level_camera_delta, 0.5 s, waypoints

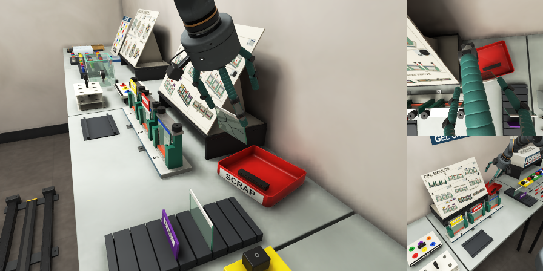R 82 214 558, 40 86 32, 86 -23 -45, 115. Base. Camera 399, 1 47 88, 100 -2 0

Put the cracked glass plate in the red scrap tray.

R590542490509493485494 B500500500
